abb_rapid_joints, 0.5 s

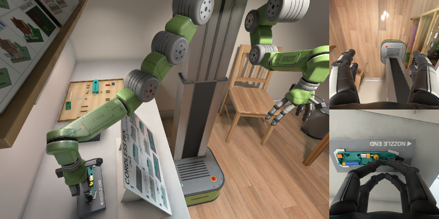R joints 56 42 -2 44 149 101 83, 386 -655 61, 1 0 -100, 99 15 1, 8, tips 19 -12 146, 18 11 146, -18 6 146, -18 -5 146. L joints -5 -58 91 84 111 158 -154, 348 172 253, 0 0 -100, 0 -100 0, 126, tips 18 74 147, 18 -74 147, -18 -74 147, -18 74 147. Torso joints 824. Base. Camera 786 -469 734, -75 20 -63, 22 97 5
T_ROB_R: MoveAbsJ [56.4,41.6,-1.6,44.5,148.9,101.5,83.3], vmax, fine, tool0;
T_ROB_R: g_MoveTo 7.5;
T_ROB_R: Set_thumb [18.7,-12.1,145.5];
T_ROB_R: Set_index [18.4,11.4,145.8];
T_ROB_R: Set_middle [-18.4,6.4,146.0];
T_ROB_R: Set_ring [-18.4,-5.4,146.0];
T_ROB_L: MoveAbsJ [-5.2,-58.5,91.4,83.5,111.1,158.2,-153.8], vmax, fine, tool0;
T_ROB_L: g_MoveTo 126.1;
T_ROB_L: Set_thumb [18.4,74.0,146.6];
T_ROB_L: Set_index [18.4,-74.1,146.5];
T_ROB_L: Set_middle [-18.4,-74.1,146.5];
T_ROB_L: Set_ring [-18.4,74.1,146.5];
Set_torso [824.1];
Set_base [0.0,0.0,0.0];

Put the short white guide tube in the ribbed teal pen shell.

T_ROB_R: MoveAbsJ [56.4,43.2,-2.8,42.4,149.9,99.2,85.1], vmax, fine, tool0;
T_ROB_R: g_MoveTo 0.0;
T_ROB_R: Set_thumb [18.7,-7.1,143.5];
T_ROB_R: Set_index [18.4,4.4,143.4];
T_ROB_R: Set_middle [-18.4,-2.3,142.1];
T_ROB_R: Set_ring [-18.4,3.3,142.2];
Set_base [-0.1,0.0,0.0];
